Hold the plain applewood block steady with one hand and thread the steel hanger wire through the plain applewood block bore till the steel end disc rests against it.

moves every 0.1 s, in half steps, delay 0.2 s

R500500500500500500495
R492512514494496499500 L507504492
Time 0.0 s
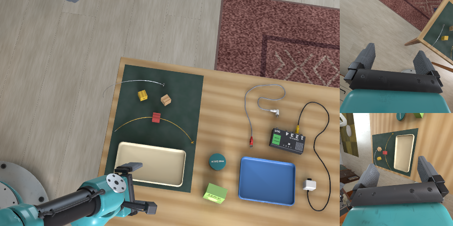C569 R486796312552570549514550415094 L433792465556580523530507405094

R477530538482490495489 L519510478502502501494
R462550561472482489500 L535518462
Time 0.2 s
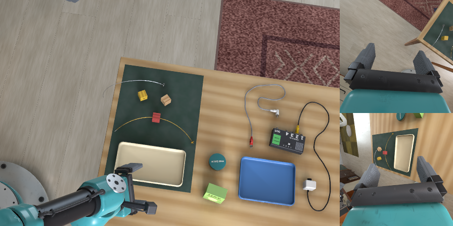C569 R486796312552570549514550414089 L433792465556580523530507405094

R452562574461474483494 L546524446501500503496
R455560573454466479500 L552526440
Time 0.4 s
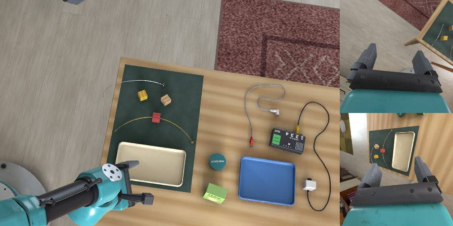C569 R483801318551573546520542411080 L436793462555580523529508405088

R459554566452456476496 L555528437500498500496
R466544552453450474500 L555528439500496500500
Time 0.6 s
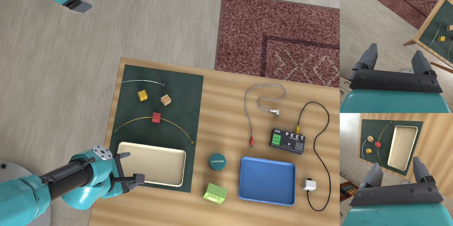C569 R478808326552576540533526409074 L442796456554581524529508405084

R473536545454446472496 L555528437500494500496
R475532541455442473500 L556528435499494497500
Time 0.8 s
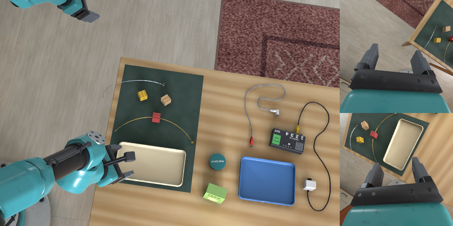C569 R473813332552578535550506413070 L448799449554581524530508405080

R476528539458442472496 L555528437499494497496
R477528538458442472500 L557528438499492497500
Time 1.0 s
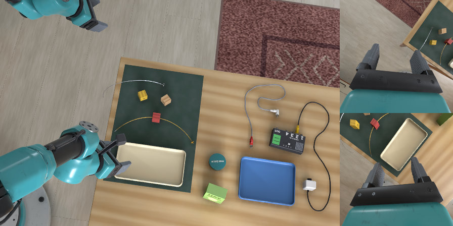C569 R471817337554578533566485427066 L454802442553581526532508406076

R477530538460442473496 L555526437500490496496
R477530538463442472500 L555528439500490496500
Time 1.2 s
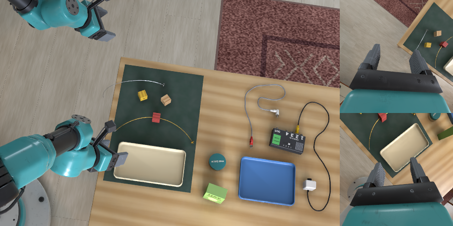C569 R468820341555577533578467447062 L460805435553580527535508407072

R476528539462440470496 L555528437500492496496
R475528541462440470500 L555528437501492494500
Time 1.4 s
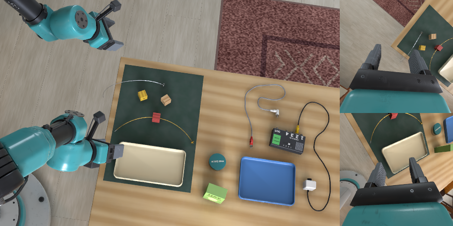C569 R466823345555577533583453471058 L466808428554579529539507408068

R477530542465442469496 L555526437501490494496
R477530542466442467500 L557528438502490492500
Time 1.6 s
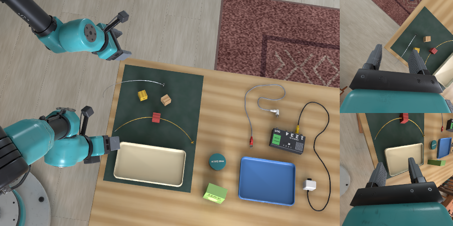C569 R463826349556575535580441498054 L472812422554578531542507409064

R474530543464440466496 L557528438500488491496
R474530543466440467500 L555526439500488491500
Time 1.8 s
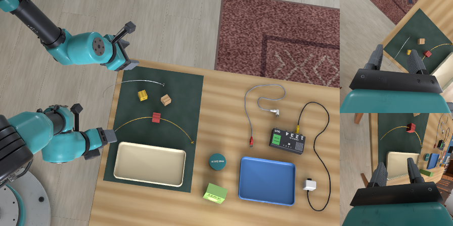C569 R460830354557573538570433524050 L479814415554577533546506411060

R474530543468442466496 L555526437501490489496
R474530543470442463500 L556526440502488488500
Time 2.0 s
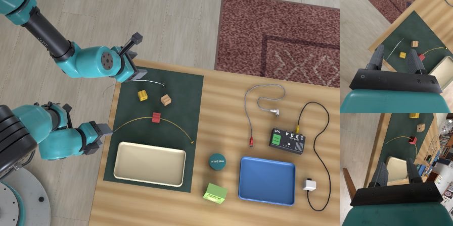C569 R458832357557572540558430542046 L483817410555576535549505413056

R474532543470442463495 L555526441502488488500
R472534546471440461500 L550532448501490489500
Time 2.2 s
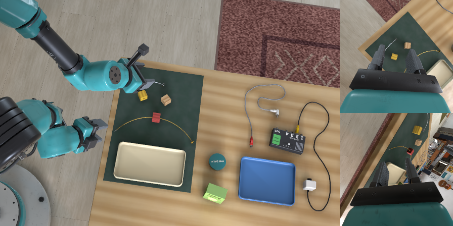C569 R455836363557569545531431565042 L491821402557573539553503415052

R472532546474442460496 L538538468500492491496
R471532548476440457500 L531546490
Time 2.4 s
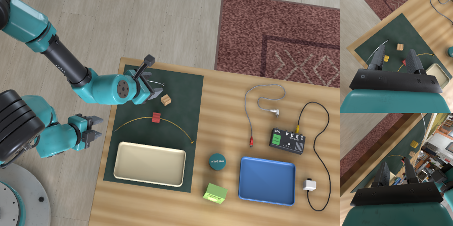C569 R452839367556567549512435575037 L496823397558571541557502418052

R471532548477442455497 L523550504
R473532545481448460500 L516546509
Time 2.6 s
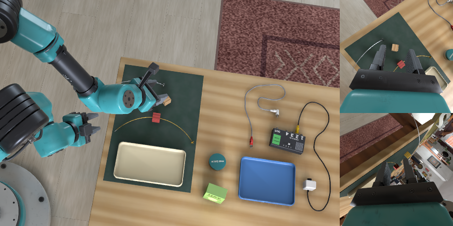C569 R449842372554564555485443581033 L500827393558569544559501420048

R474526538485456464500 L511536509
R485516524492472477500 L506520506
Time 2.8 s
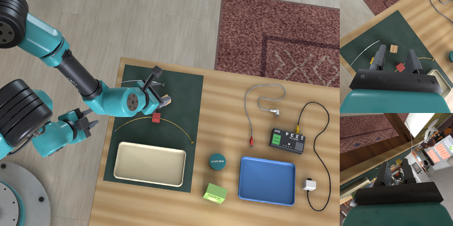C569 R446846377551560561458455579030 L503832393559568544560500420048

R492506510
R499502502499498497500
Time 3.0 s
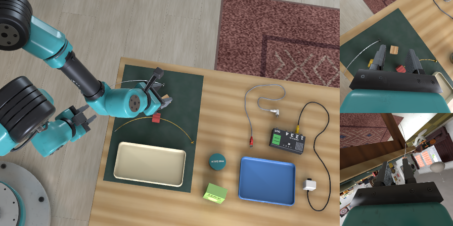C569 R443849382548556568437468571030 L504837394559568544560500420048

hold
hold
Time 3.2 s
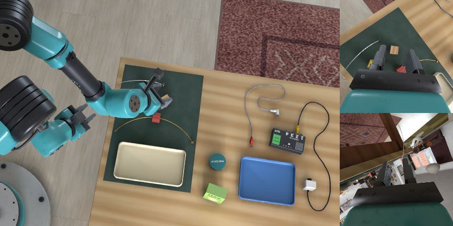C569 R443850383547556568435470570030 L504838394559568544560500420048

L502504501
L509520505
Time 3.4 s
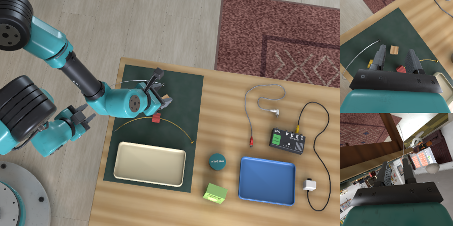C569 R443850383547556568435470570030 L504838394559568544560500420048

L517538511500500500497
L517548511500502500500
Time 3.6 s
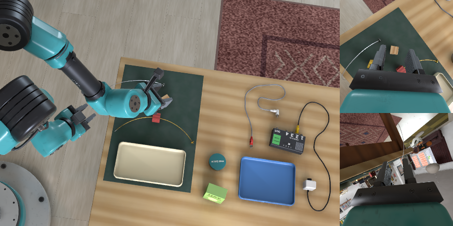C569 R443850383547556568435470570030 L505838395559568544559500420048

L513550510
L507542504
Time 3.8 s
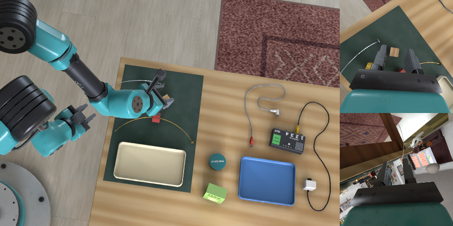C569 R443850383547556568435470570030 L507843396559568544559500420045

L503530502
L500516500
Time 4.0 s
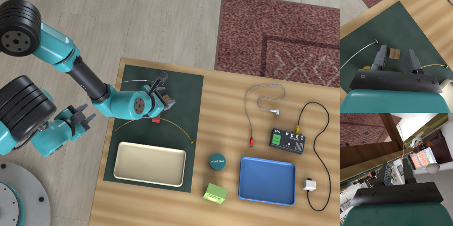C569 R443850383547556568435470570030 L508848397559568543559500419045

L499504502500500500497
L500500500
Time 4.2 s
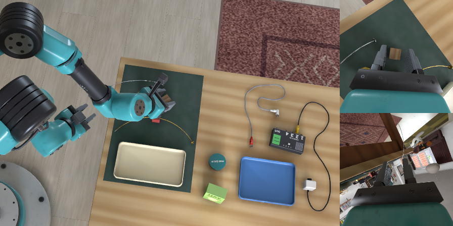C569 R443850383547556568435470570030 L508851397559568543559500419045

hold
L500500500500500500460
L500500500500500500460
L500500500500500500460
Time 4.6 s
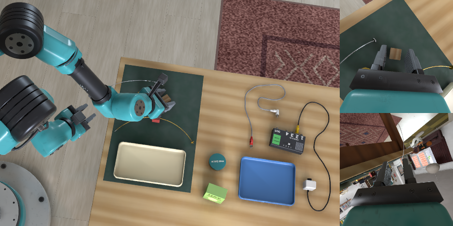C569 R443850383547556568435470570030 L508851397559568543559500419045

L500500500500500500461
hold
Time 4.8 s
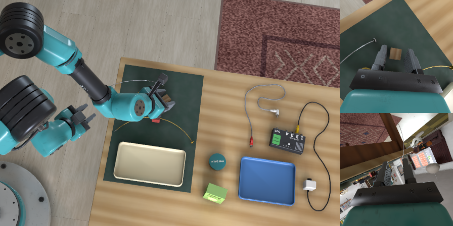C569 R443850383547556568435470570030 L508851397559568543559500419039

L500500500
hold
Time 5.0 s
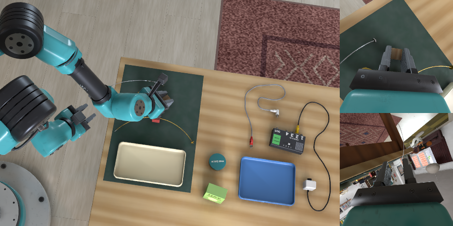C569 R443850383547556568435470570030 L508851397559568543559500419025

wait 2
L500484500
L500466500
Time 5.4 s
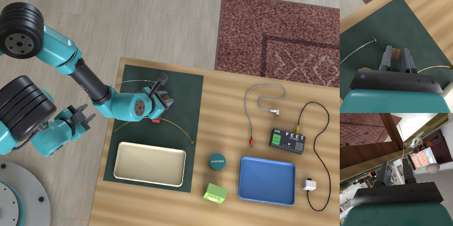C569 R443850383547556568435470570030 L508851397559568543559500419024

L496450503499498497500
L487444507499496497500
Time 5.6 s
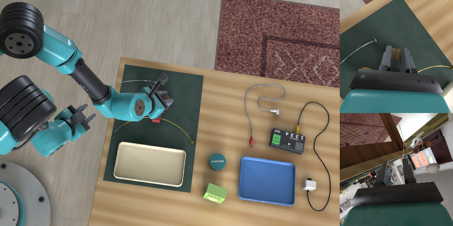C569 R443850383547556568435470570030 L508850397559568543559500419024

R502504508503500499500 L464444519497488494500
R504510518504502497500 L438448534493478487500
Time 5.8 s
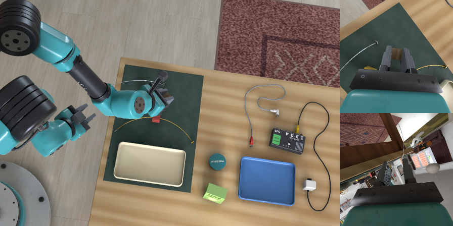C569 R443850383547556568435470570030 L508845397559568543559500419024

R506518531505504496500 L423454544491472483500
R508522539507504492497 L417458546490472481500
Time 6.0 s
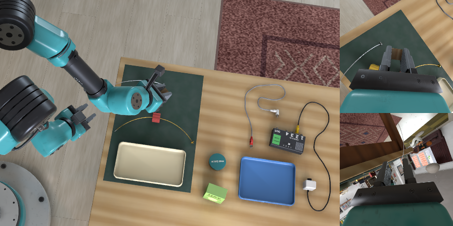C569 R443850383548555569435470569030 L504839399559567545562498422024

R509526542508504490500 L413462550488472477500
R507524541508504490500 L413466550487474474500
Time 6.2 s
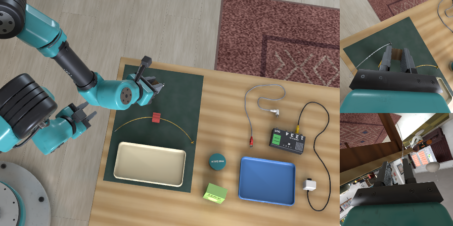C569 R444852386549553569435470570030 L496833403559565549569491429024

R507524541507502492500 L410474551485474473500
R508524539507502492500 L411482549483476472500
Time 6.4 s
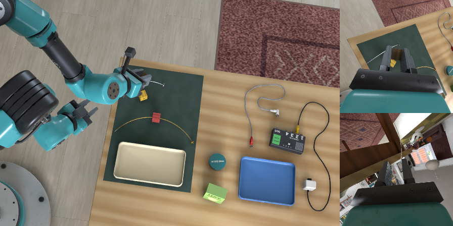C569 R445855391552549570435470570027 L487829408559562552575482437024

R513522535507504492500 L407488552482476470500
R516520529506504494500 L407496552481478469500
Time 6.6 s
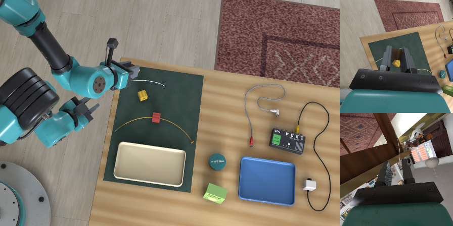C569 R445857395554546570435470570027 L477826413560559555579471445024

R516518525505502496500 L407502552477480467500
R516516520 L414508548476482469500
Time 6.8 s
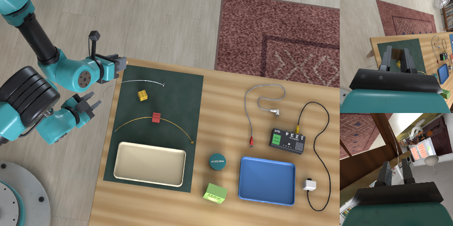C569 R447860399556543571435470570027 L467824419561556556579459455024

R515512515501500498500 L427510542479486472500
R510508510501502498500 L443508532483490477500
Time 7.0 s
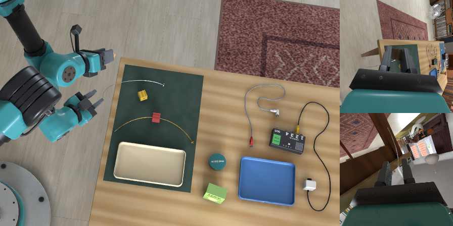C569 R448862402558540571435470570027 L457824424563553557577446465024

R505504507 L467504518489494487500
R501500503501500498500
